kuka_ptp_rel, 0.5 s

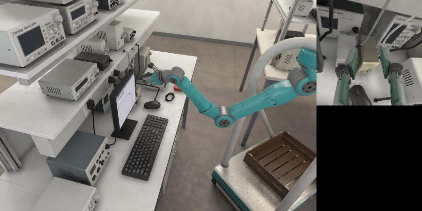R joints 36 44 93 -24 -74 -5, 923 -562 1137, 45 -80 -40, -73 -58 35, 36. Camera 1410 430 1842, -40 -66 -64, -87 50 2

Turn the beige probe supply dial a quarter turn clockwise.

PTP_REL {A1 -1.81, A2 -4.93, A3 -4.69, A4 -12.11, A5 2.29, A6 -8.59}
